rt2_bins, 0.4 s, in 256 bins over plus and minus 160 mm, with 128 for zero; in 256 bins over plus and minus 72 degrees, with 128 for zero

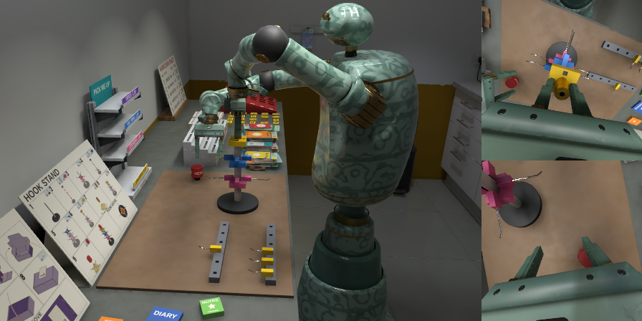R 540 -124 933, 0 43 -90, 100 1 0, 77. L 417 36 1086, 0 1 -100, -8 100 1, 33. Base. Camera 327 1412 1549, 5 -92 -38, -100 -6 0

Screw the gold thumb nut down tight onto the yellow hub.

0 128 128 128 128 128 128 78 127 128 128 128 128 128 213 128 128 128
